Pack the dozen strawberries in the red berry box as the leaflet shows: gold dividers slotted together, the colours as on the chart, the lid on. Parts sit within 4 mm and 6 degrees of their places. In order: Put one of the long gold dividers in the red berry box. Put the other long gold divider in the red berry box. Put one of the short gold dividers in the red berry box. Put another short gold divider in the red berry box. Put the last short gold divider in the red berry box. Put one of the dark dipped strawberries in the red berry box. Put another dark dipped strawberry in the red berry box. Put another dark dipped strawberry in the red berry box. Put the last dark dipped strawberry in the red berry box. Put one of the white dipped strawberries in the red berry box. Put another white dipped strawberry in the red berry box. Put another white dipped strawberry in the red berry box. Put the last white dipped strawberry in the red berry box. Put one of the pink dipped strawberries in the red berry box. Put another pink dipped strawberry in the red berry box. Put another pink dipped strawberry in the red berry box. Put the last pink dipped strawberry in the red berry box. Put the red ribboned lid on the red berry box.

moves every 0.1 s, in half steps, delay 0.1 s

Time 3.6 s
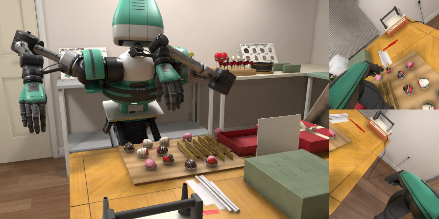C514 R402572481500600501535501406096t515488623i521606624m504606625r487607622l472604602e352510575 L503559500500600501465499594096t515512623i521394624m504394625r487393622l472396602e564549555

R498512502e505548512 L498512504498500498500e506514481
R500500504498500500500e501526508 L498498504e503504490
hold
hold
R498504502502500500500
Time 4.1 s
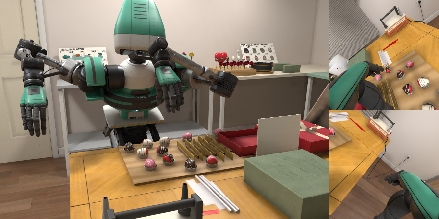C514 R402573481500600500535500406096t515488623i521606624m504606625r487607622l472604602e352516577 L502559501501600500465500594096t515512623i521394624m504394625r487393622l472396602e565550553

R500502498
hold
Lr500502500
Li501500500m501500500r500520501l501508504
Li502500500r501552487l503537506
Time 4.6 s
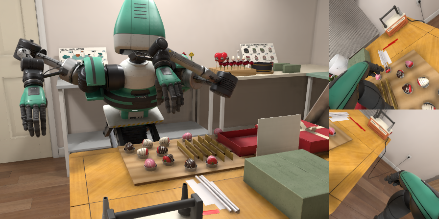C514 R402573481500600501535501406096t515488623i521606624m504606625r487607622l472604602e352516577 L502560501501600500465500594096t515512623i521394624m504394625r488400622l472398603e565551553

Li502500500m502500500r502562457l507561486
Lr502540448l506552460
Lr502512462l504525456
Lr501501488l500503475
Lr500500498l501500492
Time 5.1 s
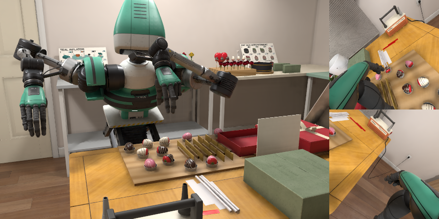C514 R402573481500600501535501406096t515488623i521606624m504606625r487607622l472604602e352516577 L502560501501600500465500594096t515512623i523394624m506394625r490460569l478461565e565551553

Lr500500497l500500495
Lr500500498l500500498e513474507
Lr500500498l500500498e523448516
Lr500500499l500500499e526432522
Le520432522
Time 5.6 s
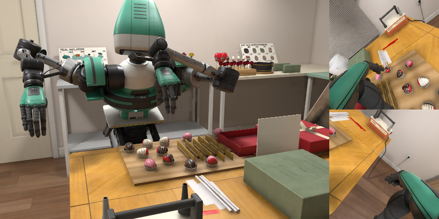C514 R402573481500600501535501406096t515488623i521606624m504606625r487607622l472604602e352516577 L502560501501600500465500594096t515512623i523394624m506394625r490460567l479461560e568542555

L500498500e518432525
L500498500500500502500e512434525
Le507458517
hold
hold
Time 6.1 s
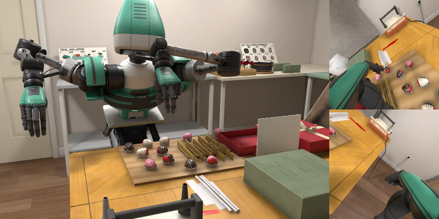C514 R402573481500600501535501406096t515488623i521606624m504606625r487607622l472604602e352516577 L502560501500600500465500594096t515512623i523394624m506394625r490460566l478461560e570530559

hold
R500500500
hold
L504502500500504500500t500495501i500509501m500506500
L514506501498512500500t500489501i500514501m500511500
L530514501498528500500t500489501i501514500m500512500
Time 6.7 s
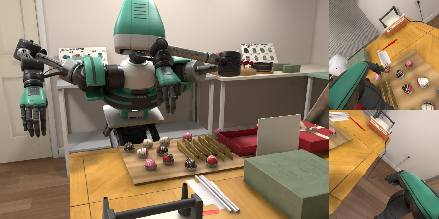C514 R402573481500600501535501406096t515488623i521606624m504606625r487607622l472604602e352516577 L503561501500600500469500595090t515507624i523404626m506400625r490460566l478461560e572531561

L549524504498544498500t500487500i501511500m500512500
L563530505496556498500t500488500i500512500m500512500
L571534504496562500500t500488500i500513500m500512500e570548588
L573536504496564500500t500488500i500512500m500512500e562542595
L573536504494564501500t500489500i500512500m500512500
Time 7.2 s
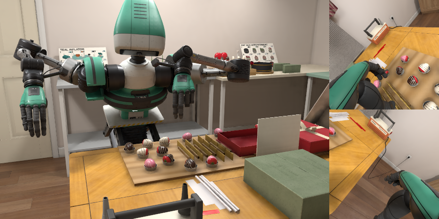C514 R402573481500600501535501406096t515488623i521606624m504606625r487607622l472604602e352516577 L518568501500600498516502599051t515488624i524424625m506419625r490460566l478461560e587541579

L573534504494564502500t500490500i500512500m500512500
L575536504496564502500t500491500i500511500m500512500
L575536504496564502500t500490500i500505500m500512500
L573536504496564500500t500490500i500504500m500505500
L573536504498564502500t500499500
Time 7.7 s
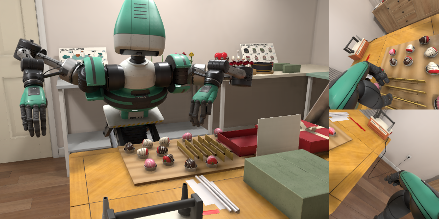C514 R402573481500600501535501406096t515488623i521606624m504606625r487607622l472604602e352516577 L536577502496600495566507575020t515472625i524437626m506437625r490460566l478461560e593550594

L570536502498564502500t501490497i499507498m500506498r500500499l501499498
L564534503498560502500t500498500i500501500m500502500r500499500l501500500
L554528501498552502500t500494499i499502499m500503499l501500500
L540522503498538500500t501485495i499506498m500506497r500500498l500500498
L526514502500526500500t500501500i500499500m500500501r500501500l499500500
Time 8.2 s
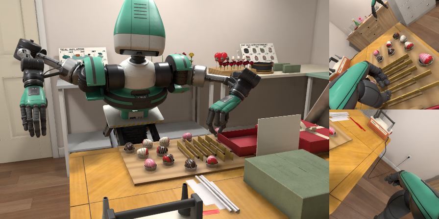C514 R402573481500600501535501406096t515488623i521606624m504606625r487607622l472604602e352516577 L551585503491600497592510537005t516463622i523443624m506442624r490459566l479461559e592555591

L514506501500514500500t499505502i501496502m500497502r500500501l500500501
Li501494502r500500501
L502500500m500498500
hold
hold
L500514502500502498500e500498500
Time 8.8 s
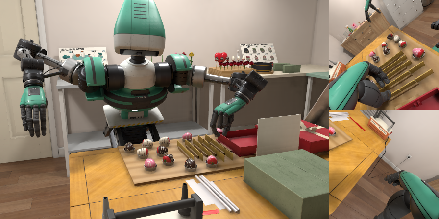C514 R402573481500600501535501406096t515488623i521606624m504606625r487607622l472604602e352516577 L553586503490599497595510531014t515468624i524438626m506439625r490460566l479461560e592556590

L498528502502502498500e500500502
L498544500
L500550500
L500544500
L500528500
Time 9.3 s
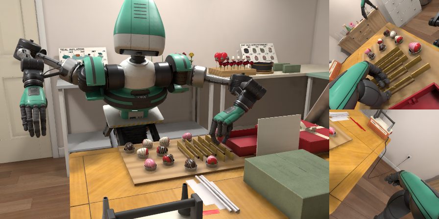C514 R402573481500600501535501406096t515488623i521606624m504606625r487607622l472604602e352516577 L553596503491600498595509530014t515468624i524438626m506439625r490460566l479461560e591558590

L500512502
L500504502
hold
hold
L500498500
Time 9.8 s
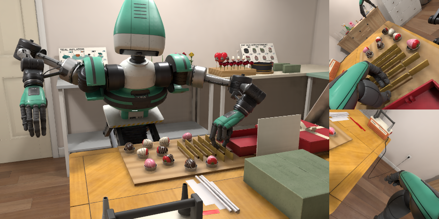C514 R402573481500600501535501406096t515488623i521606624m504606625r487607622l472604602e352516577 L553597503491600498595509530014t515468624i524438626m506439625r490460566l479461560e591559591

hold
hold
L500498500
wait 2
Lt500494500i500506500m500505500
hold
Lt500494500i500506500m500505500
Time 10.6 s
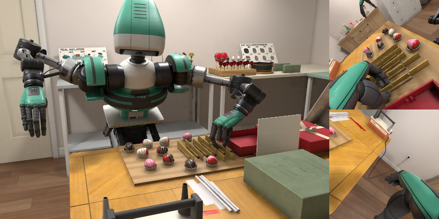C514 R402573481500600501535501406096t515488623i521606624m504606625r487607622l472604602e352516577 L553597503491600498595509530008t515465625i524441626m506441625r490460566l479461560e591559591

Lt500495500i500506500m500505500
Lt500495500i500506500m500505500
Lt500497500i500503499m500503500
Lt501494498i499503498m500501499l500500499
Lt501489496i498504498m500502498r500500497l500500497
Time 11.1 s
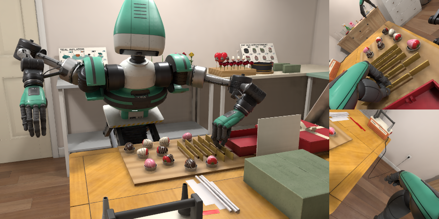C514 R402573481500600501535501406096t515488623i521606624m504606625r487607622l472604602e352516577 L553597503491600498595509530000t515461625i524448626m506447626r490460566l479461560e591559590

Lt502486494i499504497m500503497
L500500500r500500497l501500497
Li499505497r500500497l501499497
L500498500t501490496i498507497m499504498r500500497
L500492500
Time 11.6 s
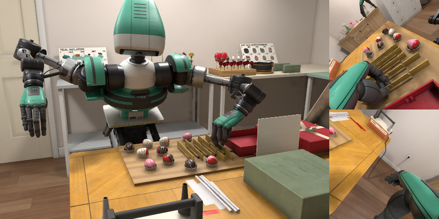C514 R402573481500600501535501406096t515488623i521606624m504606625r487607622l472604602e352516577 L553597503491600498595509530000t515459624i525446626m507446624r491460561l479460555e591559590

L498486500t501490497r500500497l500500498
L498476500
L500462500
L506446505500492500500i498506498r499499498l500499498
L519436514498476500500
